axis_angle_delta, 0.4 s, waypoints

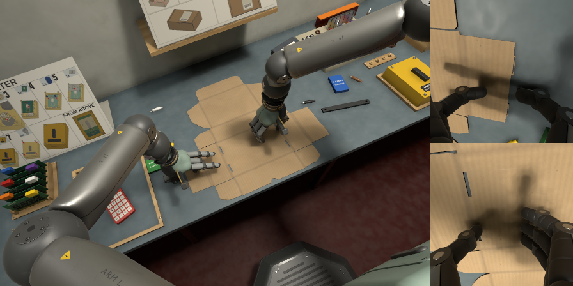R 580 -43 24, 1 0 -100, 0 100 0, 55, tips 0 -37 146, 23 36 147, 0 36 147, -23 36 147. L 547 273 13, -1 -19 -98, 0 98 -19, 36, tips 0 28 129, 23 -102 129, 0 -26 131, -23 -102 129. Base. Camera 179 243 763, 51 -11 -85, -38 -92 -11

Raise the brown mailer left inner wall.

right position: -0.1 0.0 -1.1; rotation: -0.23 0.80 0.55 0.1; gripper: 5.5; thumb: 0.0 0.0 -0.1; index: 0.0 0.0 0.0; middle: 0.0 0.0 0.0; ring: 0.0 0.0 0.0
left position: -0.1 -0.9 -1.0; rotation: 0.05 -0.93 0.36 0.2; gripper: 3.6; thumb: 0.0 0.0 0.0; index: 0.0 0.0 0.1; middle: 0.0 0.0 -0.1; ring: 0.0 0.0 0.1
base: 0.0 0.0 0.0
